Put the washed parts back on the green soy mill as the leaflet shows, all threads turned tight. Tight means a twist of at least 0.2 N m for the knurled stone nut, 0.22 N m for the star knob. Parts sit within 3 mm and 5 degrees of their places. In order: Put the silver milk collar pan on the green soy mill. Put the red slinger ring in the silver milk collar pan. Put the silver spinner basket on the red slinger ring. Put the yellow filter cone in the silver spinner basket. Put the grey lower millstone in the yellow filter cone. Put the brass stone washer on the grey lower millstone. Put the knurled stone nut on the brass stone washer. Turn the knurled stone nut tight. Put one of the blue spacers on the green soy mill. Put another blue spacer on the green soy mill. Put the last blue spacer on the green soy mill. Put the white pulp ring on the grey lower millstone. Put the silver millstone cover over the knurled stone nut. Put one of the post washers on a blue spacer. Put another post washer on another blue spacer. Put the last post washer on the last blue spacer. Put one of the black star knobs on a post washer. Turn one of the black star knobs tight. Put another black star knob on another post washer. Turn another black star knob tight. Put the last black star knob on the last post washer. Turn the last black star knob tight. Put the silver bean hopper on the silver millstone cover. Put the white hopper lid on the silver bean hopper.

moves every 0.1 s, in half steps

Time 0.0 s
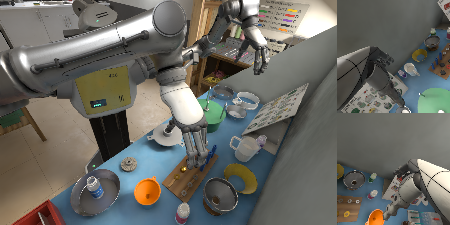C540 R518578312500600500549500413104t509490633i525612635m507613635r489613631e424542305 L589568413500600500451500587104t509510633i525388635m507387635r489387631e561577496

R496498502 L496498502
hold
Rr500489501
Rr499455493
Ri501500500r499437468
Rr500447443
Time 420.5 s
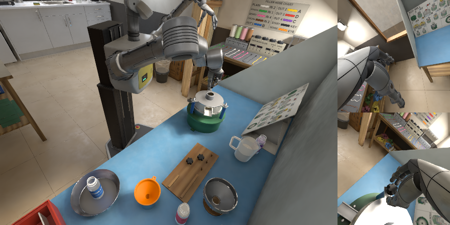C540 R573620458500600499554501584041t514522634i526579636m507579635r489544571e512535370 L577568589500600500404500530104t509510633i525388635m507387635r489387631e499578630

R500498498500434500500e536604462
R498500496500418500500e554644468
R496500498500404502500
R496498500500394502500
R496498502500390502500
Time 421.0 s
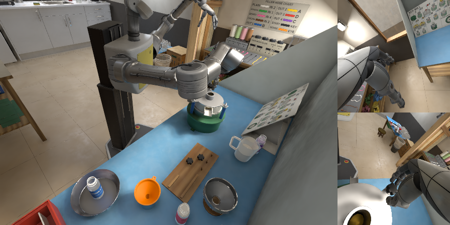C540 R573620457501600500472500596041t514522634i526579636m507579635r489544571e524565367 L578568589500600500404500530104t509510633i525388635m507387635r489387631e499578630

R496498502500388502500e563550585
R496498500500392502500
R496500498498412500500e545512585
R496500496496436500500t500502500i500498500m500498500e527492565
R496498496496466500500t501505500i500494500m500495500
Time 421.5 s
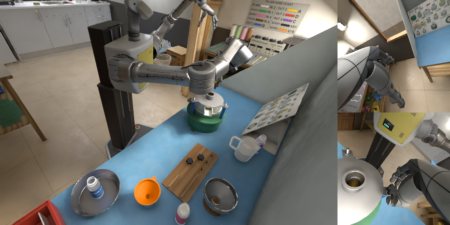C540 R572620457500600501412499547039t514523634i526578636m507578635r489544571e536571386 L578568589500600500404500530104t509510633i525388635m507387635r489387631e499578630

R498498498m500495500
R498500498498498500500t501504500i500494500m500495500
Rt501504500i500494500m500495500
Ri500494500m500495500
Rt500499500i500494500m500499500
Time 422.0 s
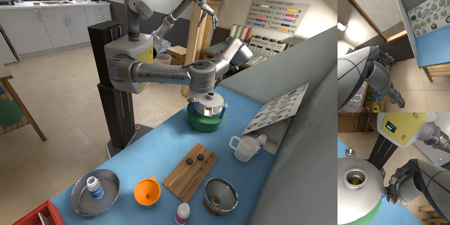C540 R573620457500600500411500546027t515528634i526570636m507572636r489544571e537571387 L577568589500600500404500530104t509510633i525388635m507387635r489387631e499578630

Rt501511497i499494498m500495498r500500499
Rt502524493i498490496m499489495r500500497
Rt502525492i498489496m499489495
R498498498500504500500t502522493r500500497
R498498498500524500500t502522493i498487496m500489496r500500497
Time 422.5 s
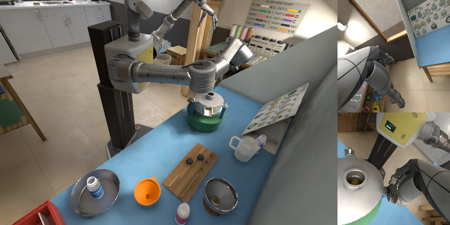C540 R573620457500600500413500548024t515530634i526569635m506570635r489544568e537571387 L578568589500600500404500530104t509510633i525388635m507387635r489387631e499578630

R498498498500548500500t502523493r500500497
R498498498500576498500t502525492i497486495m500488495r500500497e468482438
R498498498500600498500t502528491i497484495m500486495r500501497
R498498498500610498500t503530489i497483494m499485494r500501497e444460420
R500498496502612500500t503530489r500501497e439442431
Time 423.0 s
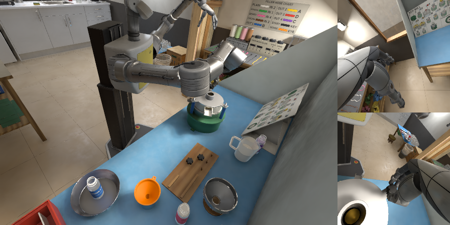C540 R573620457500600498476502597023t515531634i526570635m506571635r489545563e527565371 L577568589500600500404500530104t509510633i525388635m507387635r489387631e499578630

R500500496502606498500t502530489
R500500496500598498500t502529489r500501498e444408478
R500500496502588498500t502529489i497482494e451390509
R500498496502576498500t502529489r500501499
R499498494500568498500t502529489m500485494e473420531
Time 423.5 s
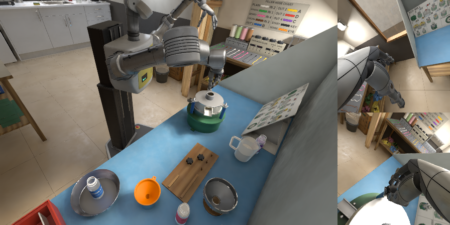C540 R573620458499600499556501583023t515531634i526570635m506570635r489546560e513540368 L577568589500600500404500530104t509510633i525388635m507387635r489387631e499577630

R498500496500570498500t502529489
R496500496500578498500t502529489e505502507
R497500494500588498500t502530489
R498500496500598498500t502529489
R498498496500606498500t502529489e535480570
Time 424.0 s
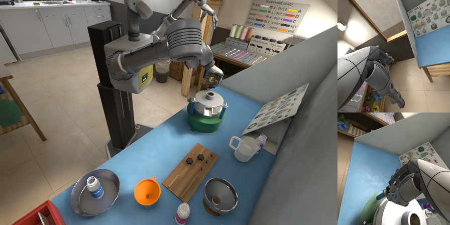C540 R573620458499600501599501517023t515531634i526570636m506570635r489546560e515537373 L577568589500600500404500529104t509510633i525388635m507387635r489387631e499577630

R498498496498610500500t502529489
R498500496498612500500t502529489e534462614
R497498494498610500500t502529489
R497498494498610500500t502530489e526478617
R496498496498610500500t502530489m500486494
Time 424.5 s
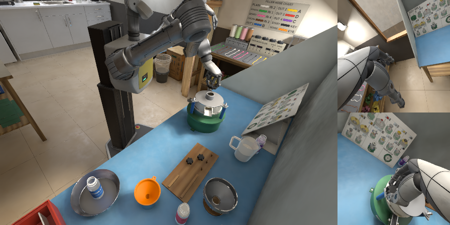C540 R573620457500600501564501423023t515530634i526568635m506569635r489546560e523529400 L578568589500600500404500530104t509510633i525388635m507387635r489387631e499577630

R494498495498610500500t502531488i497484494
R494500495498592502500t502531488
R494498497498568502500t502531488
R494498497498538500500t502531488
Rt502531488
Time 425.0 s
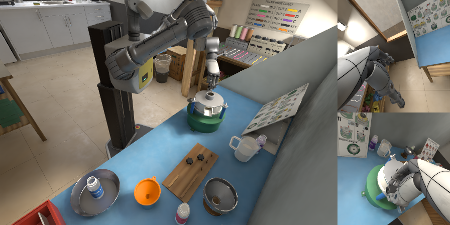C540 R573620457500600500505500400023t515530634i526568635m507569635r489546560e528530417 L578568589500600500404500530104t509510633i525388635m507387635r489387631e499577630

R496498498500502500500t502531488
Rt502531488
Rt501527491i497486495m499489495
Rt500511497i499494498m500495498
Rt500499500i500501500m501500500
Rm500501500
Ri500501500
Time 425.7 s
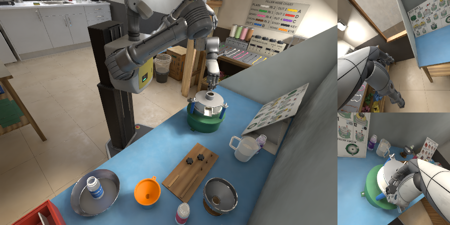C540 R573620457500600500504500400027t515527634i527570635m508571635r489546560e528530417 L577568589500600500404500530104t509510633i525388635m507387635r489387631e499577630

Rt500500499i500501500m500501500
Rt500499500i500502500m500502500
Rt499495500i500507500m500506500r500499502
Rt499493500i499508500m500507500r500499506
Rt499495500r500497507
Rt500499500m499503500r500498507
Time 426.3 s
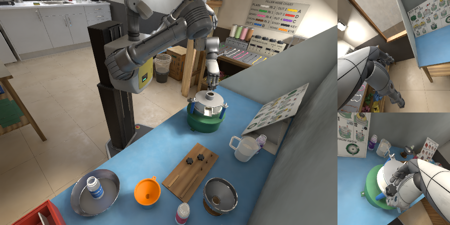C540 R573620457500600500505500400042t514521634i526579635m508578635r489544567e528530417 L577568589500600500404500530104t509510633i525388635m507387635r489387631e499577630

Rr500499505
R496498498500498500500
R496498498500480500500r500500502
R498498498500458500500e492492481
R498498498502430500500
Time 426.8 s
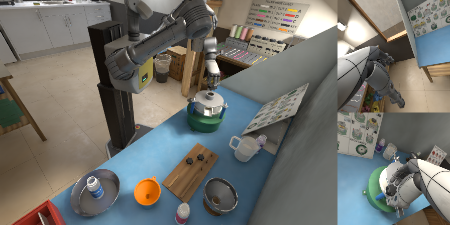C540 R573620457500600500527500404041t514522634i526579635m506579635r489543571e527529415 L577568589500600500404500530104t509510633i525388635m507387635r489387631e499577630

R498498498502404500500
R498498498502392498500e483502412
R498500500502390498500
R496500500502388500500
R496500500502388500500e472534386
